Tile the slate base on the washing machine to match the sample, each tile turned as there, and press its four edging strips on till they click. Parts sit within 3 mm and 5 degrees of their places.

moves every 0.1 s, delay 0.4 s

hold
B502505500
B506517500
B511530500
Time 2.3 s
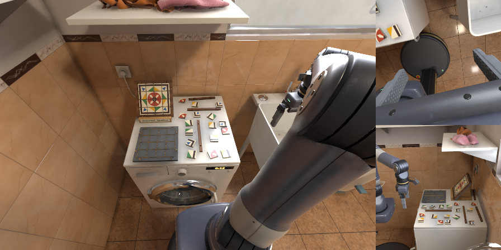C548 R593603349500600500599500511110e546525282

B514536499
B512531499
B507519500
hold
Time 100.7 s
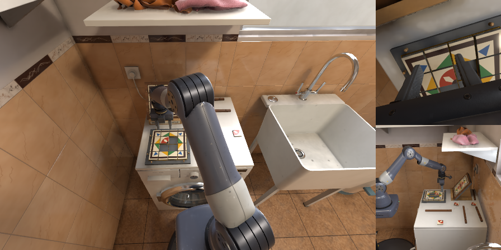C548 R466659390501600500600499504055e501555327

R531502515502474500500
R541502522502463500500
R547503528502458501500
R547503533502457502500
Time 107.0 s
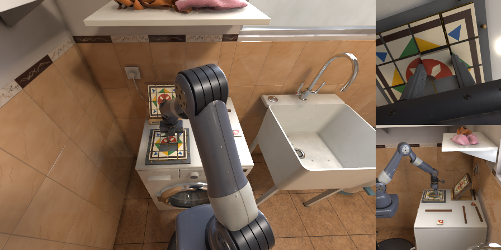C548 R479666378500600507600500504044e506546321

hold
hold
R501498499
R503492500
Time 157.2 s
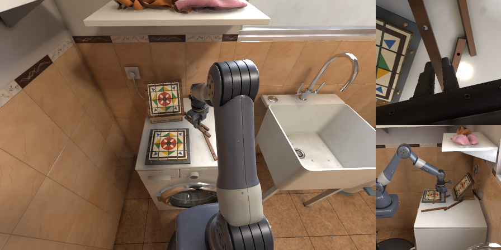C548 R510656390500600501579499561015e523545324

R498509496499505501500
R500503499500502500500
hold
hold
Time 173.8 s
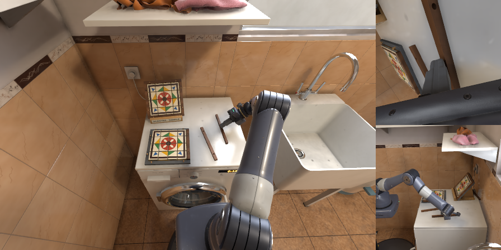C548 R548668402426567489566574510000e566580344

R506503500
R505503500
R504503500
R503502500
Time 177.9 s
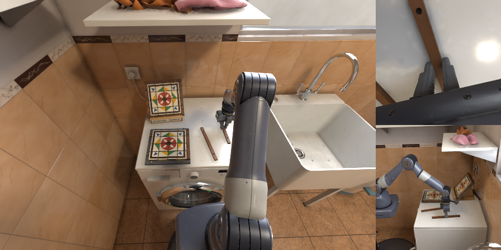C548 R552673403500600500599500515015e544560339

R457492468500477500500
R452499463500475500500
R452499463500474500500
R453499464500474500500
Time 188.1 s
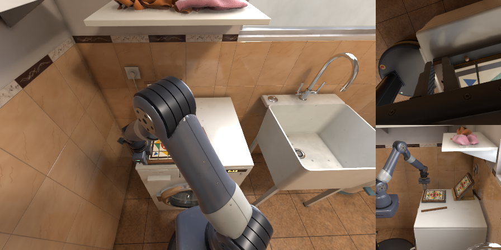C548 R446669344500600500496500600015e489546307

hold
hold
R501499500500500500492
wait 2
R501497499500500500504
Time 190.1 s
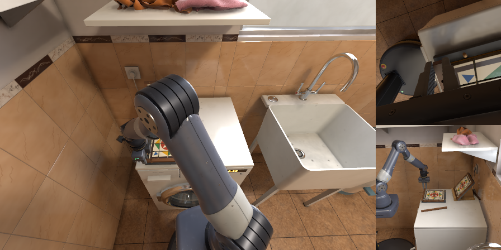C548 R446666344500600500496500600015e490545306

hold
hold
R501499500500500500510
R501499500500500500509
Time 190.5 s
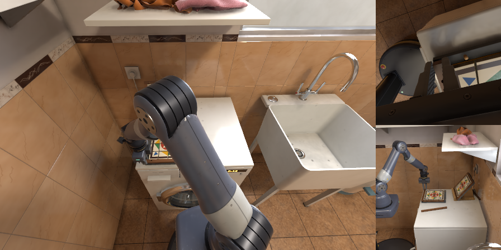C548 R446668344500600500496500600015e489546307

hold
hold
hold
hold
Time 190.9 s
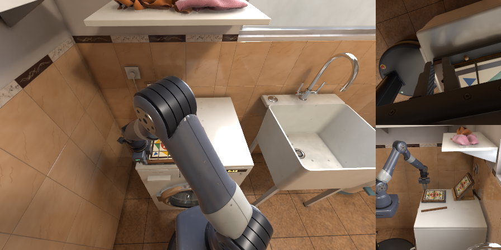C548 R446668344500600500496500600020e489546307

hold
hold
R501500499
R501502499
hold
R501501500
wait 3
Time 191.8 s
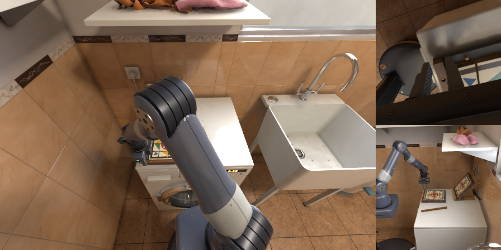C548 R447668344500600500496500600024e489546307

R501499499501500500486
hold
R500499500500500500500
hold
hold
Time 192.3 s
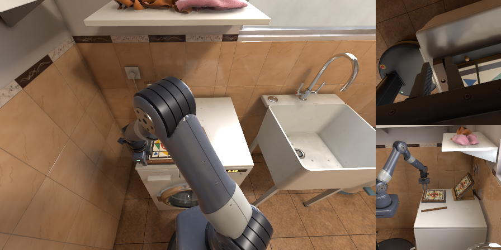C548 R447669344500600500496500600024e489546307

R501499499500500500494
hold
hold
R501496500
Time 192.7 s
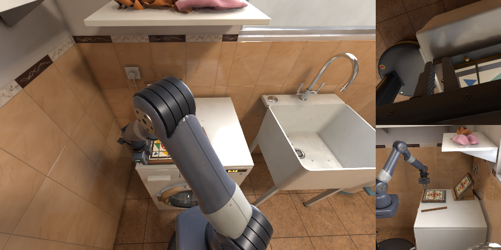C548 R446669344500600500496500600015e489546307

R501491500
R502484500
R504477501500501500500
R516479505500505500500
R534486512500511500500
R548493517500515500500
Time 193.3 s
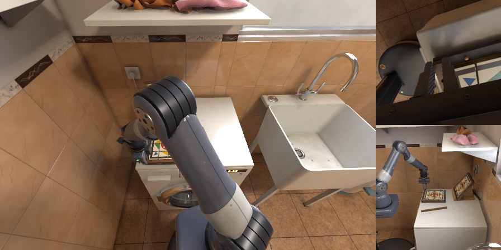C548 R446667344500600500496500600015e489546306

R552497519500517500500
R553499519500518499500
R552500519500517499500
R552500519500517500500
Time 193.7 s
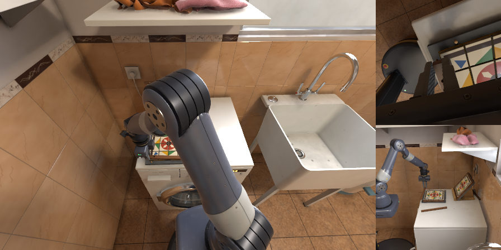C548 R454659347500600500505500600015e496540305

R553500520500518500500
R552500519500517499500
R553500519500517499500
R553499519501518499500
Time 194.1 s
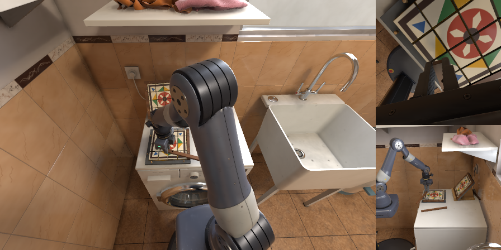C548 R476659355500600500530500595015e507537308

R552500519501518499500
R552500520500517499500
R552500520500517500500
R551499519500517500500
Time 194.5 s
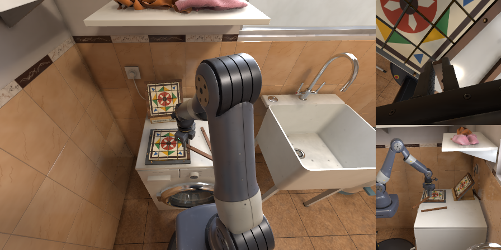C548 R499659364499600499554501584015e518537312

R552500519500517499500
R552500519500518499500
R551500519500518499500
R550504518500517499500
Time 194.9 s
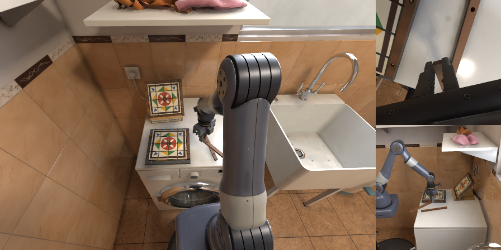C548 R521659373499600500574501567015e529538316

R546511517500515500500
R535516513501511500500
R519520506501506499500
R506516502
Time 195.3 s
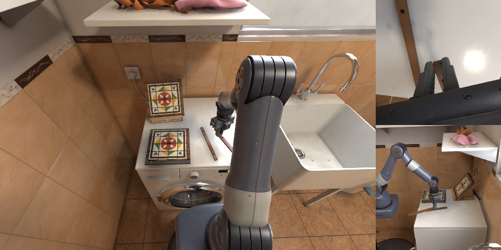C548 R544659382500600500590501545015e539541321

R500508500
R499501499500500500500
hold
hold
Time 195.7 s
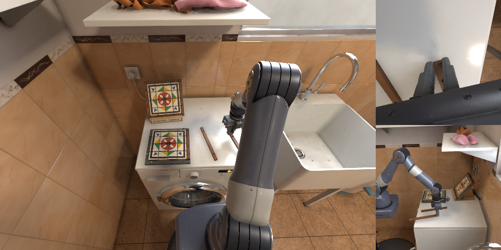C548 R558666387500600500596500529015e547548328

R500499499
hold
R499499499
hold
R500499499
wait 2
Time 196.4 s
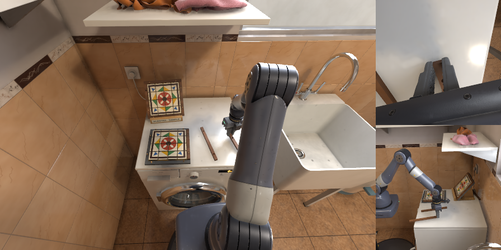C548 R559668387500600500596500529015e547549329

R500505499
R500510499
R500511499
R500507499
R500504499
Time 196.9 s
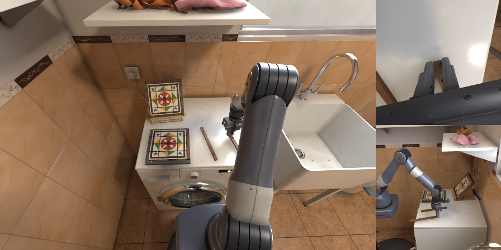C548 R558668387500600500596500529015e547549329

R500502499500500500511
hold
hold
hold
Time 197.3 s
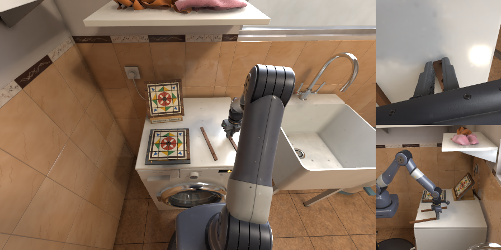C548 R558672387500600500596500529015e547551331

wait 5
R500494500
R500488499499501501510
R500485494496506503500
R500485489493511506500
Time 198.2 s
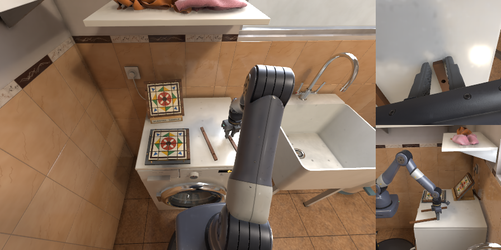C548 R558673387500600500596500529026e547551331

R500485485491515509500
R501485482490518511500
R501485478489520512500
R502486476488521513500
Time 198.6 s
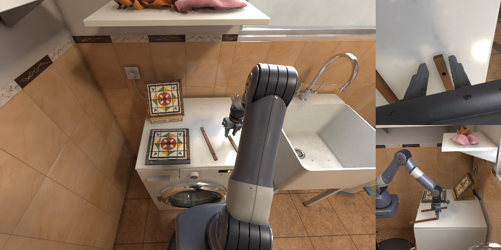C548 R558668386497600496597504523036e548550330

R502486473487523515500
R503487472487524516500
R503488470488526518500
R503490469488527518500
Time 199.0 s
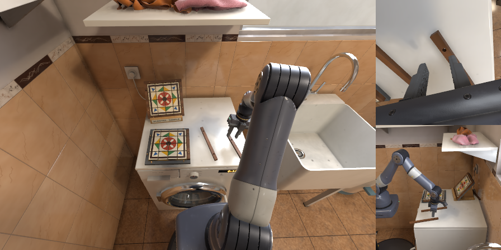C548 R558662377478596484597522493036e552549327

R504490469488528519500
R504491470489528520500
R505494470490529520500
R506495469491530521500
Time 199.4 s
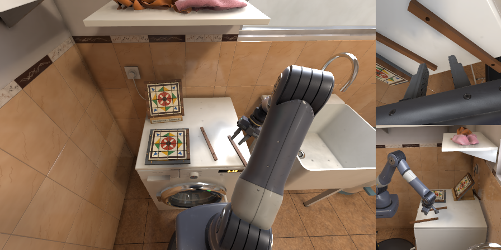C548 R560657365448583481580539454036e562548323

R506497470492530521500
R507499471493531521500
R509501473494530520500
R510503474495530520500
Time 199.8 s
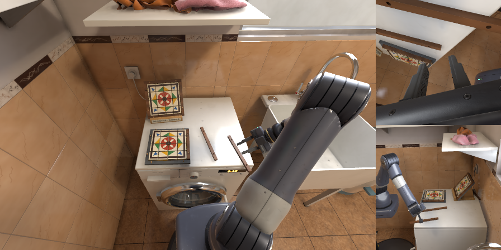C548 R562653353421562498538547420036e574549316

R510506476496529519500
R510510477497529519500
R510513480498528518500
R510516484498526516500
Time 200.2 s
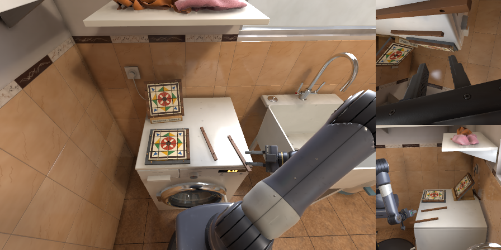C548 R566653340413536533483542411036e589553305

R509519487498526515500
R508520491499525514500
R507521495500522513500
R506521499500520512500
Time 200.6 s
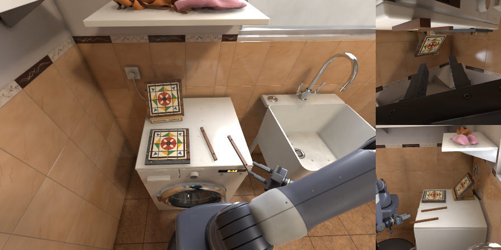C548 R571658331428515567437527427036e606563291

R505519501500519510500
R503516502500516508500
R501509501500509504500
R500503501499503501500
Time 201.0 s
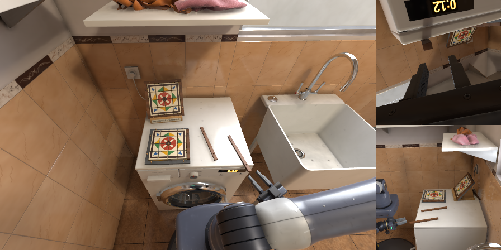C548 R575667328454503589412510454036e618581279

hold
hold
hold
hold
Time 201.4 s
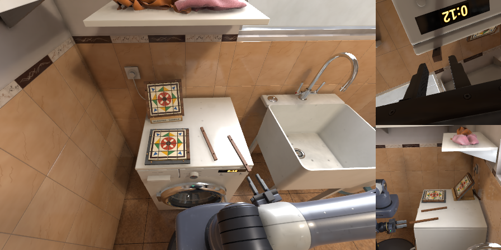C548 R576673328472499596404501472036e623595274

hold
R499500501
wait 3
R498500506500500500494
R496500513500500500492
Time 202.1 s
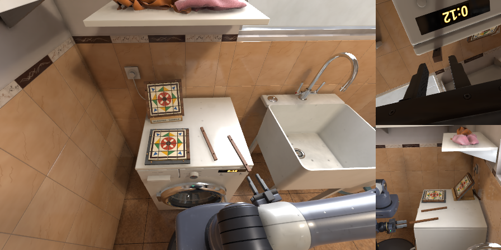C548 R576673328472500596404501472036e623594275

R495500518
R495500519
R495500516
R496500512
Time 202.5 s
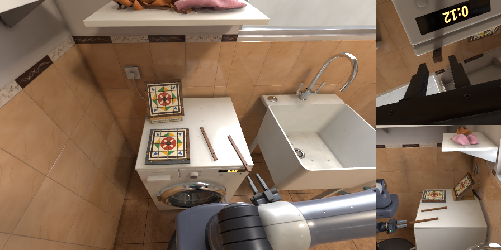C548 R576673329472500596404501472034e622594276

R497500507
R499500503500500500482
R500499501
hold
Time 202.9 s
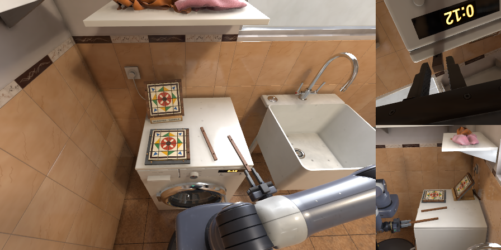C548 R574673337471500596404501471028e620595288

hold
hold
R499500500501500500494
R499499500
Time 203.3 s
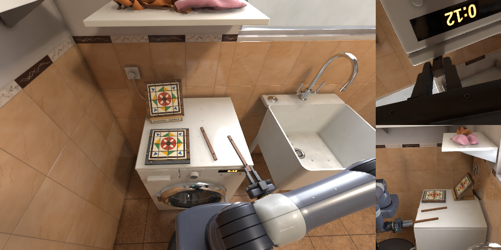C548 R573673339471500596404501471016e620595291

R499494500500500500500
R500488500499500502500
R500486500496500513500
R499487500493500526500
R499490500489500539500
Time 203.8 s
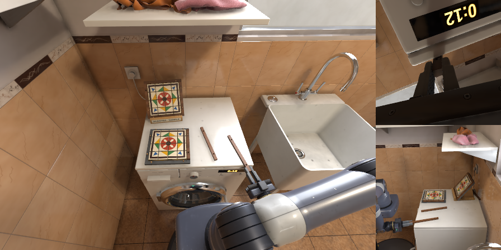C548 R573673339471499596404501471015e620595291

R500493500487500547500
R500497500486500550500
R499499500485500551500
R499500500485500551500
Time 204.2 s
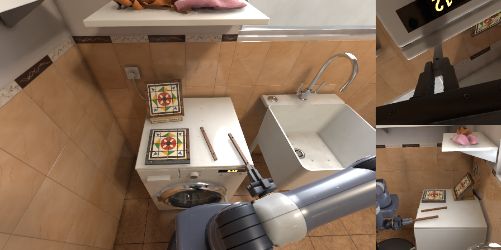C548 R573668339471499596406480472015e618589291

R500500500485500551500
R500500500485500551500
R499499499485500551500
R499499500485500551500
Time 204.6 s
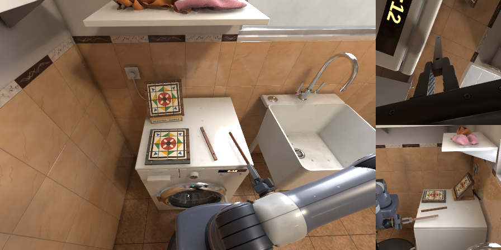C548 R573666339471499596445418482015e618587291

R500500500485500551500
R500501500485500550500
R500502500485500549500
R499504500486500546500
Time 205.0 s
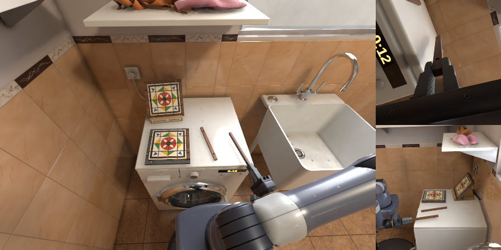C548 R573666339471499596518402504015e618587291

R499506500488500543500
R499507500490500535500
R500508500493500525500
R500509500496500513500
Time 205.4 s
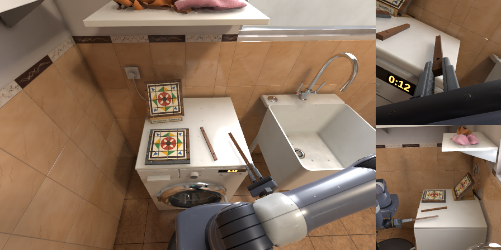C548 R573667339471499596579444523015e618588291

R499509500
R499506500
R500504500500500500500
R500502500
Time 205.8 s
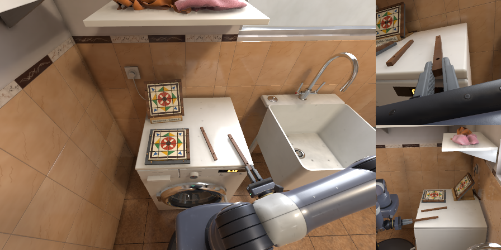C548 R573670339471499596596495529015e619591291

hold
hold
R500501500499500500515
hold
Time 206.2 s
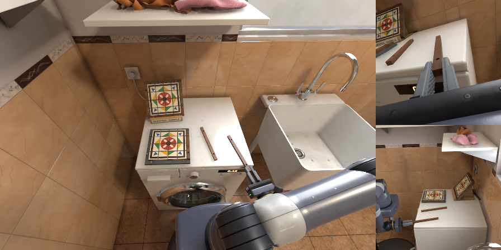C548 R573673339471499596596499529015e620595291

R499500500
hold
hold
hold
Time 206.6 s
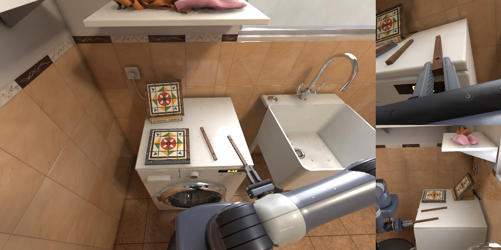C548 R573673339471498596596500529022e620595291

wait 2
R500500498500500500504
R502500493
R504499486500500500507
R505498481
R505497479500500499500
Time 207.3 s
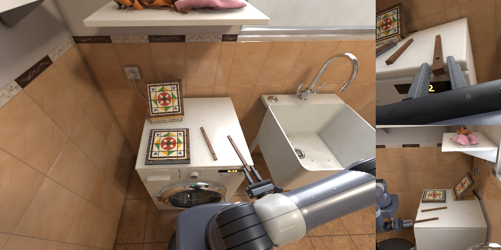C548 R573673339471499596596500529030e620595291

R502493485501496495500
R499488493501492491500
R497485497501488488500
R496483497502485487500
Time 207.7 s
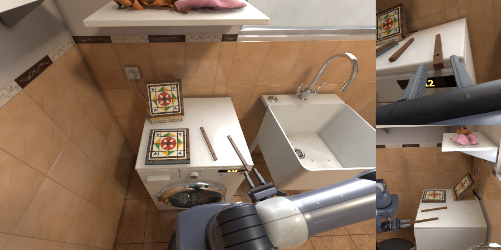C548 R575673334471499596596500529040e621594283

R495481497503482484500
R494480498503479483500
R493479499503476482500
R493479501504474480500
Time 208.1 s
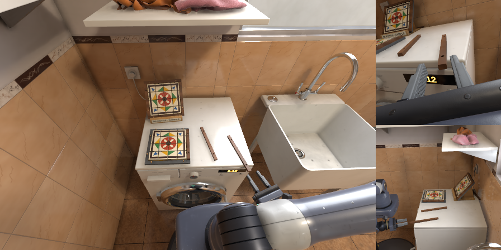C548 R575668329462502592592488538040e620586278

R492479504505472480500
R492480506504470480500
R492482509504469479500
R493484512504468478500
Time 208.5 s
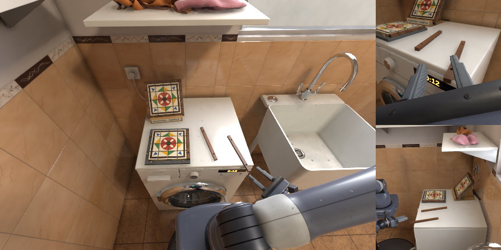C548 R573660328437511577570465563040e611568283

R493488515504468478500
R493492518503469478500
R494497520503469477500
R496501521503471476500
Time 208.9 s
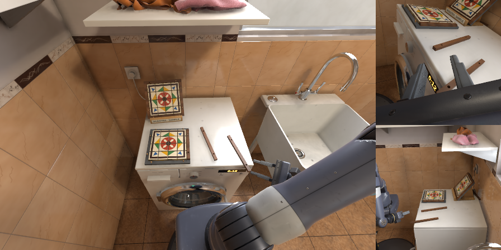C548 R570651331416531544523446581040e595552294

R497504521505472476500
R498506521507472476500
R499509522510471477500
R500512521512470478500
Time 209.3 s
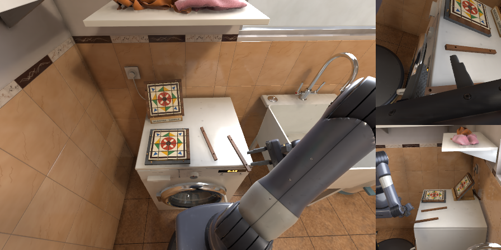C548 R567647338419559506465444575040e578543303

R501513520514470479500
R501513518514472481500
R501513517513473483500
R501513515513476484500
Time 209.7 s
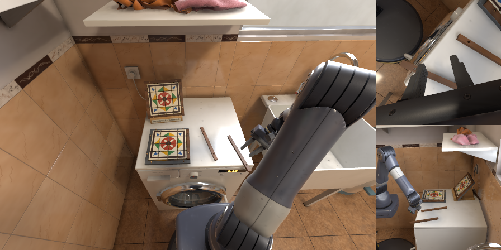C548 R566650348448584484420459545040e564539309

R501512513512478486500
R500510510510482489500
R500505506506490494500
R500501501
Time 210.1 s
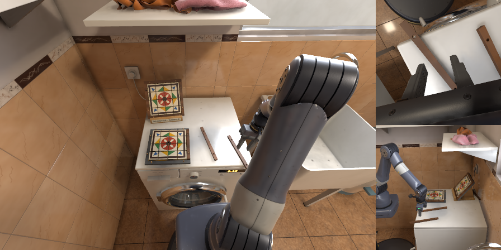C548 R566656356481597487402481498040e554537311

hold
hold
hold
hold
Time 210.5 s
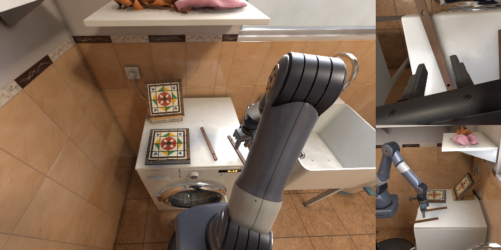C548 R566660361499600499404499472040e550536311

R501500499
R501500498
hold
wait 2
R500502500500500499486
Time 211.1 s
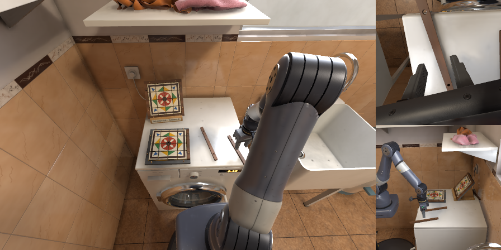C548 R567660361499600499404499472040e550536311

R499505500
R498514499500499500500
R499521499
R499522499
R499518500
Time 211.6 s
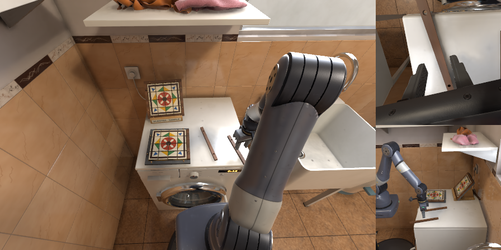C548 R566661361500600499404500472035e550536311

R499513499
R500508499
R500504499
R501502500501499500484
